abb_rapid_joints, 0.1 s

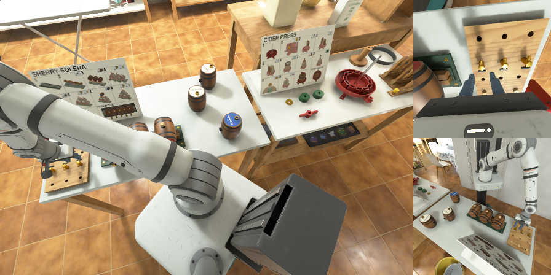R joints -22 54 95 -24 27 82, 626 179 78, 17 -14 -98, 63 77 0, 34. Torso joints 600. Base. Head -55 61. Camera -39 96 833, 28 -40 -87, -82 -57 0
MoveAbsJ [-21.6,54.1,95.0,-24.4,27.1,82.3], vmax, fine, tool0;
g_MoveTo 34.2;
Set_torso [599.8];
Set_base [0.0,0.0,0.0];
Set_head [-55.0,60.9];

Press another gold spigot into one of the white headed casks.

MoveAbsJ [-21.6,56.1,94.4,-24.7,25.5,82.9], vmax, fine, tool0;
Set_base [-0.1,0.0,0.0];
